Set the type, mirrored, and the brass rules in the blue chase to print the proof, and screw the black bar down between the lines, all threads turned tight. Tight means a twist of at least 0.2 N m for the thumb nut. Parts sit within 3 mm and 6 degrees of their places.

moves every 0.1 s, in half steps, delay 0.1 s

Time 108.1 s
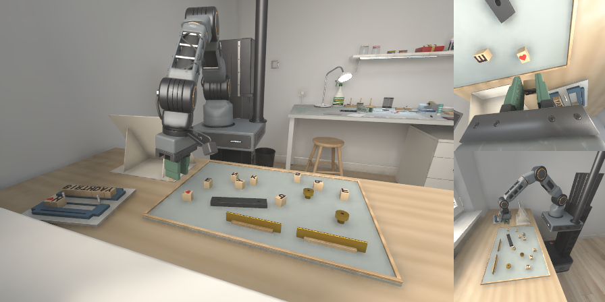C519 R463562377488599506461501408023e479466444

R376500478500482500500
R377500480501484502500
R382500479500484503500
R383500481498486501500
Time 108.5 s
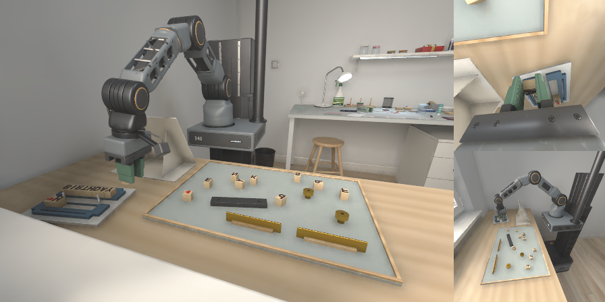C519 R435562373487599505474501403023e466475441

R388502482498488501500
R400504484500490500500
R418510485500492500500
R437520488498494501500
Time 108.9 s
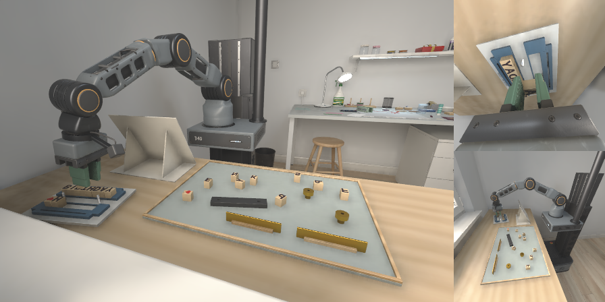C519 R414562370487599503482501402023e457485440

R460528492498496501500
R485530496
R498522497
R502510499
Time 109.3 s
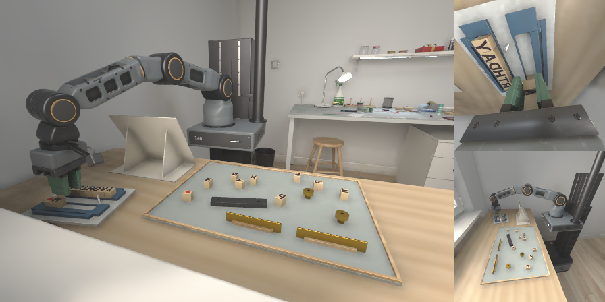C519 R405568368487599502486500401023e452498438

R500502500
hold
hold
R498518501501498502500
R498532501
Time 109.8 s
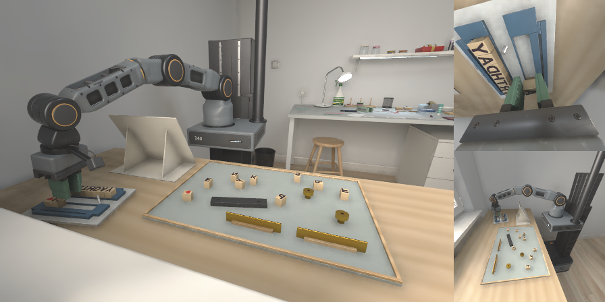C519 R404569368487599502486500401023e452499438

R499528498
R498512497498500501500
R499508498
R500510500
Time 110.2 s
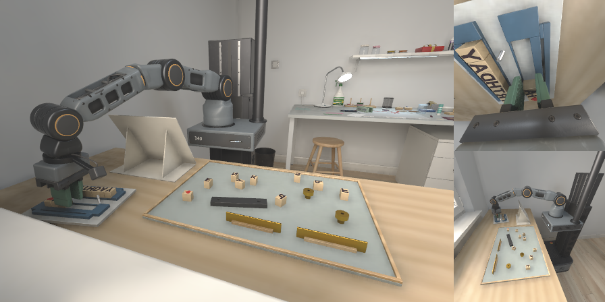C519 R404574368486599502486500401023e452501437

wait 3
R500500500500500500510
R500500500500500500505
hold
hold
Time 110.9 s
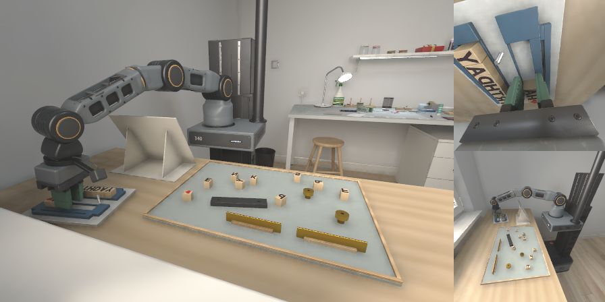C519 R404576368486599502486500401023e452502437

hold
hold
R500488500
R500466500
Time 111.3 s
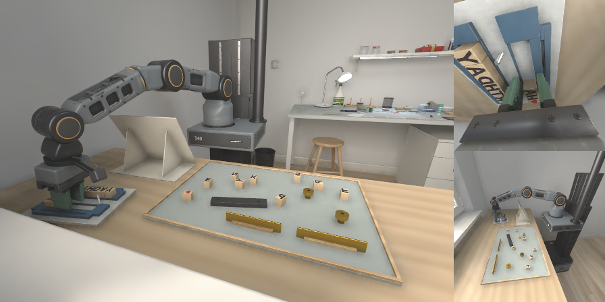C519 R404575368486599502486500401028e452501437

R520450503500506500510
R555450507500514500500
R586464510500520497500
R608484513500526497500
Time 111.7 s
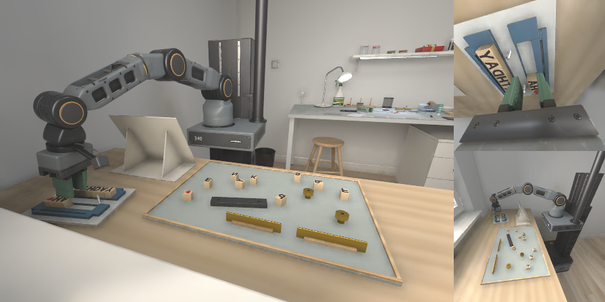C519 R412565369486599503480500402028e458487439

R619496515500530497500
R622500516499534496500
R624500514499538496500
R624500514499540496500
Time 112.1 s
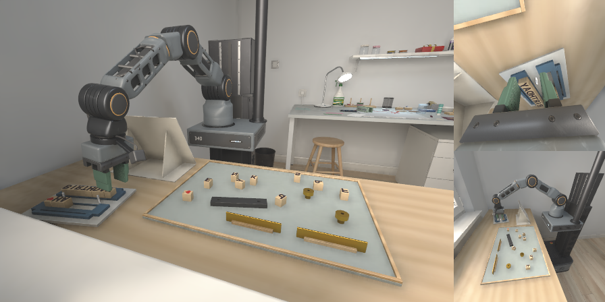C519 R435564372489599505460500408038e467476440

R622500516499540496500
R619502515498542497500
R624502514498544497500
R623500513498544497500
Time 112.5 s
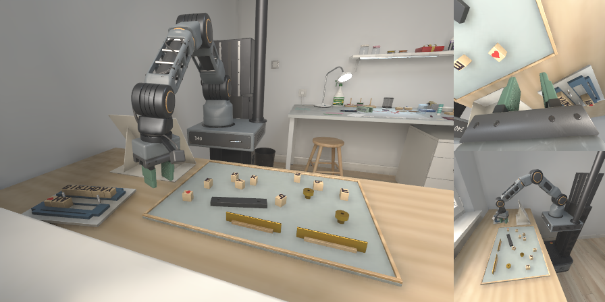C519 R465565375493600507430500428038e482468442

R624500514498546497500
R621500514496546495500
R621500514496546495500
R624500514498546497500
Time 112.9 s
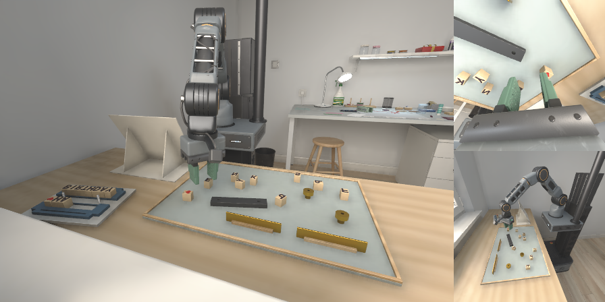C519 R492564379497600506410500456038e494464444

R623500513496544498500
R623500513496542498500
R621500514496540498500
R620500512497540500500
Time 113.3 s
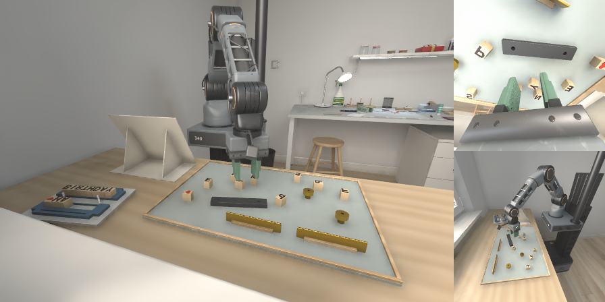C519 R516565381499600504401500485038e503464446

R620500512497538500500
R617500512497532500500
R608500513499528498500
R597504512499524498500
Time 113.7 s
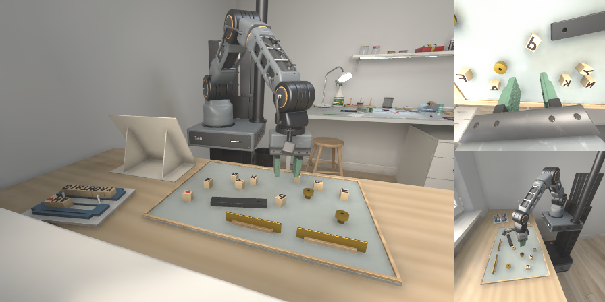C519 R546564384499600502401499515038e518468448

R582510508497518500500
R563520506497512500500
R541524505499508498500
R518526502499506498500
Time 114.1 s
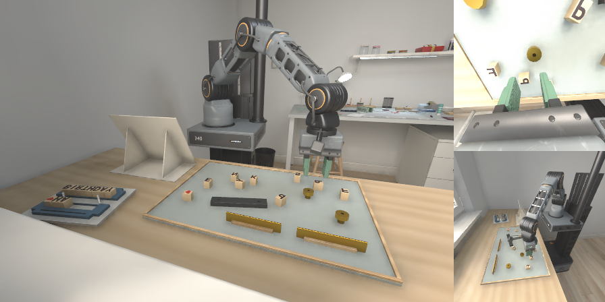C519 R561567386499600501404499527038e525473448

R506522501
hold
hold
hold
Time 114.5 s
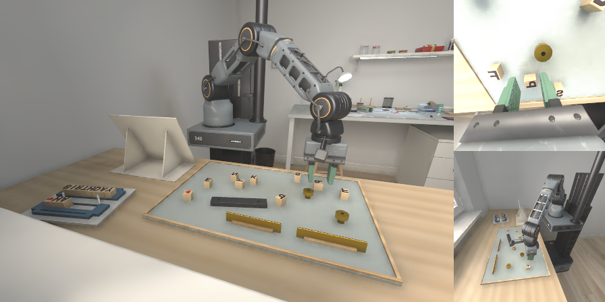C519 R564571386500600501405499530038e526475447

hold
R499516498
R500532500
R500530500
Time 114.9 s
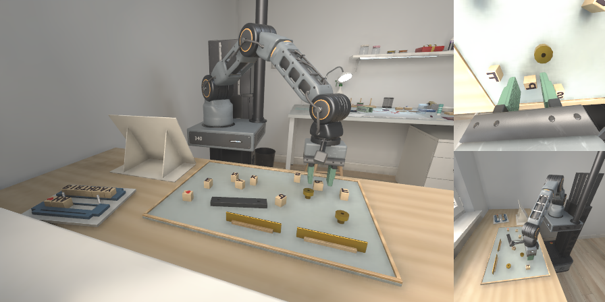C519 R563574386500600501404500530038e526476447

R500516500500500500462
hold
hold
hold
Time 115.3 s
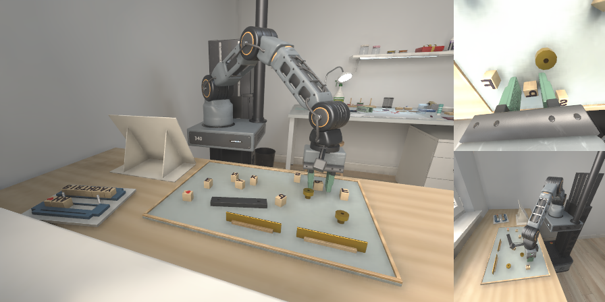C519 R564577386500600501404500530025e527479445

hold
hold
R500496500
R500478500
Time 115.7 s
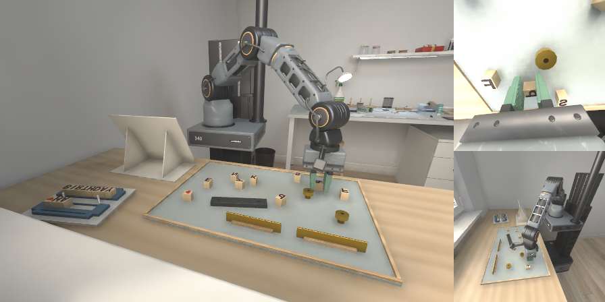C519 R564576386500600501404500530023e527478445

R496456501500498500500
R474440499500492500500
R448438493500486500500
R416458489503478500500
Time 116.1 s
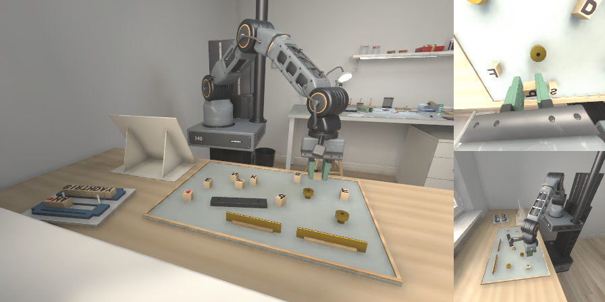C519 R558565385500600500403500524023e522470448

R392484487503474500500
R380496483500470500500
R378498484498464501500
R379500486498462501500
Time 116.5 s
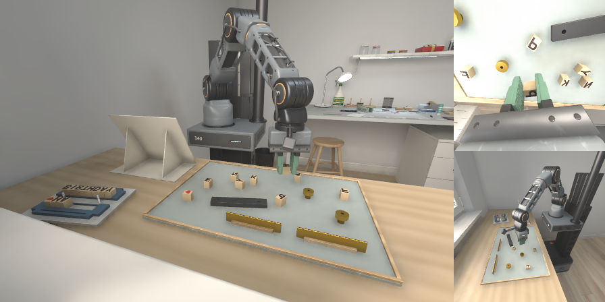C519 R533563383500600501400500500023e510464448

R378500484501460502500
R378500484501458502500
R378500484500456500500
R378500484498454501500
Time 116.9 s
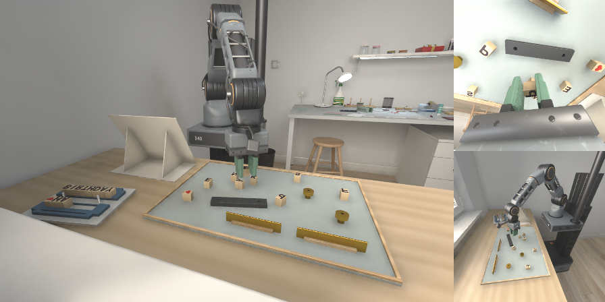C519 R506563379501600501405501469023e498462447

R378500484498454501500
R381500485501454502500
R380500483501454502500
R380500483498454501500
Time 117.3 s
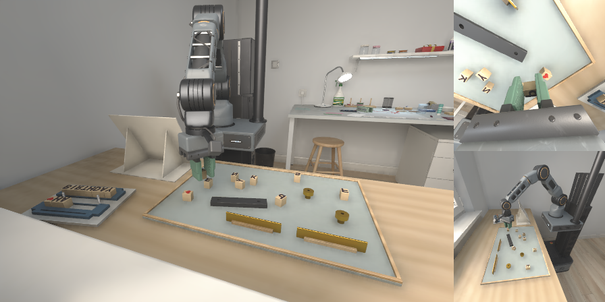C519 R479563376501600501421501438023e485464445

R378500484498454501500
R379500486501456502500
R381500485501456502500
R381500485498458501500
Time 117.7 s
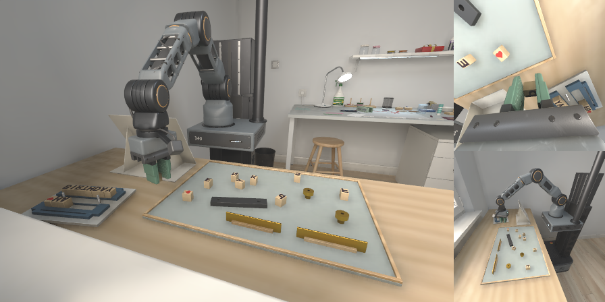C519 R452563373501600501447501415023e473470443

R381500485498462501500
R382500484500466500500
R388502485500468500500
R399504486498474501500
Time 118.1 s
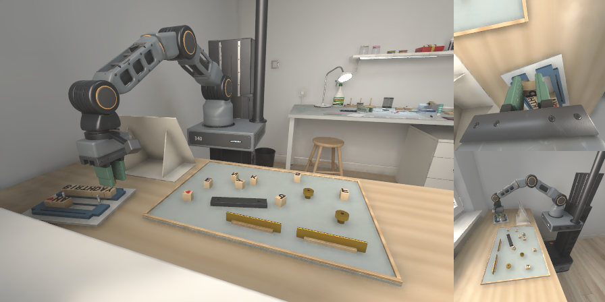C519 R427563370501600501472501404023e460481440

R409506489498480501500
R430516491501484502500
R450526492501488502500
R474528494498494501500
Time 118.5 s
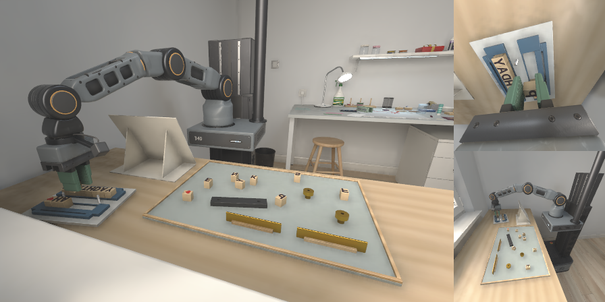C519 R410566368501600501485501401023e452497438

R492526499
R500516500
R500504500500500500500
R500500500
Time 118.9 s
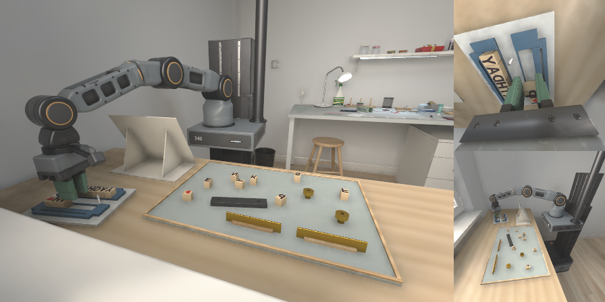C519 R409570368500600500486500401023e451500438

hold
R500502500
R498516501500498500500
R497532500
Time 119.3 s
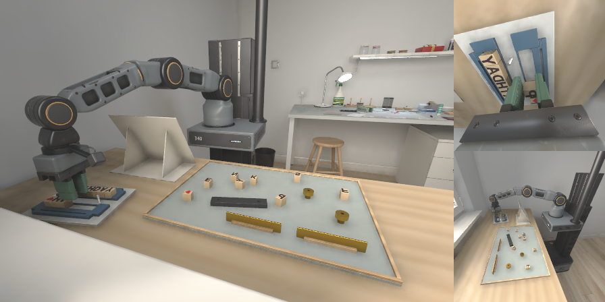C519 R409571368500600500486500401023e451501438

R498528497
R499514498
R500508500
R500510500
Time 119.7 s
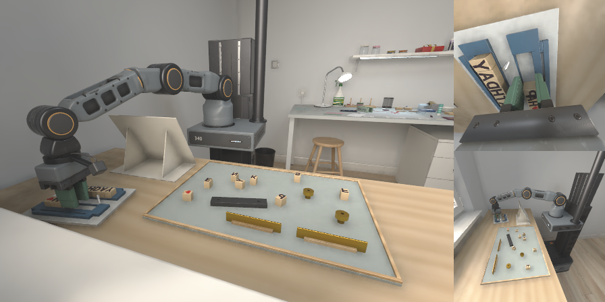C519 R409575367501600500486500401023e451504438

hold
R500502500
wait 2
R500502500500500500510
R500502500500500500505
hold
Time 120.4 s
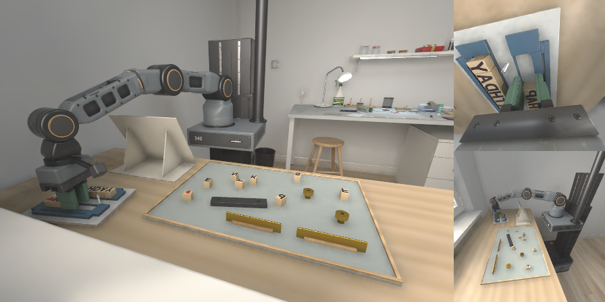C519 R409576367500600500486500401025e451505438

hold
R500486500
R500464500
R521448502500502500505
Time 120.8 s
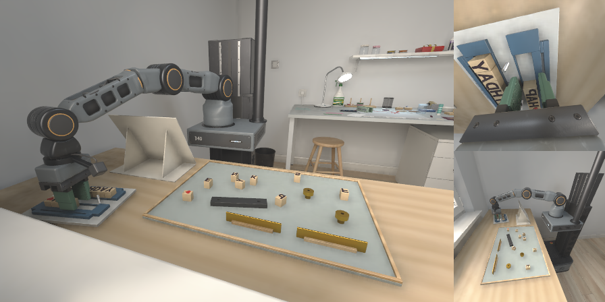C519 R409573367500600500486500401033e451503438

R557446504500508500500
R590458505500512500500
R612480505500514500500
R622496506500518500500
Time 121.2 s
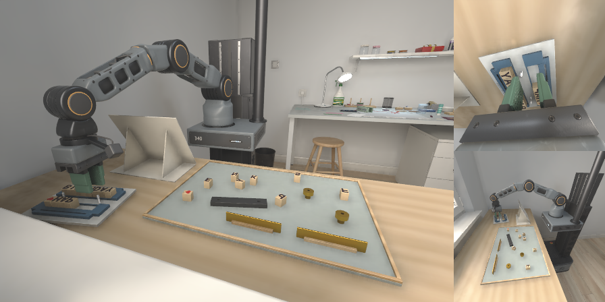C519 R423565368500600500480500402028e457487439

R625500506500520500500
R625500506502522499500
R626500508502522499500
R623500507500522500500
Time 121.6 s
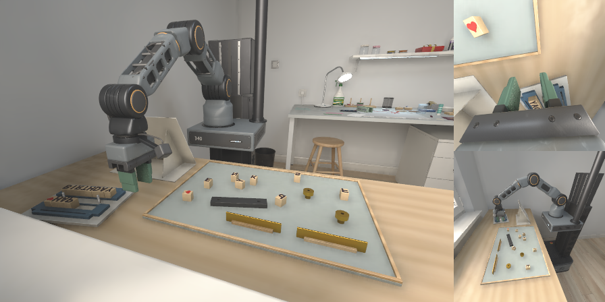C519 R455565370500600501463500407038e474472441

R622500506499524498500
R625500506500524497500
R627500505502524499500
R625500506500522500500
